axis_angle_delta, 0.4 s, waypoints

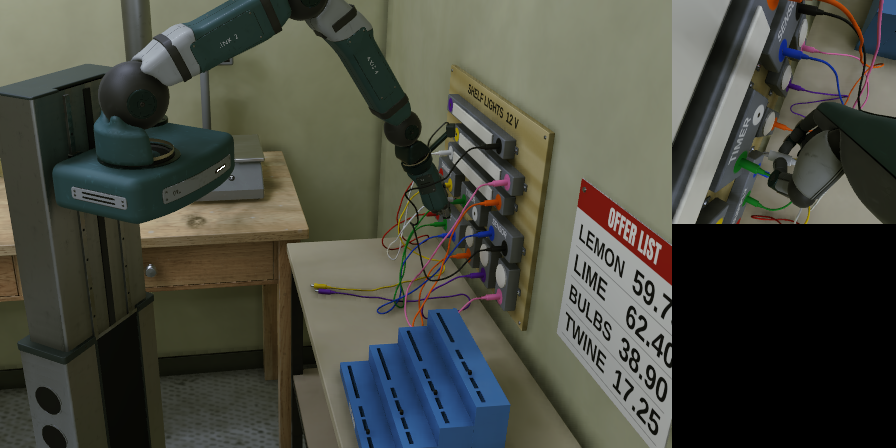R 465 530 214, 6 84 -54, 40 -52 -76, 1, tips 17 34 107, 19 54 110, 7 45 62. Base. Camera 879 -1002 854, -37 83 -41, 91 41 2

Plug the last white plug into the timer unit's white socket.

position: 3.3 -2.1 -1.8; rotation: -0.03 0.01 -1.00 3.0; gripper: 0.0; thumb: 0.2 2.1 -1.4; index: 0.6 -2.4 -2.0; middle: 0.0 0.0 0.0
base: 0.0 0.0 0.0
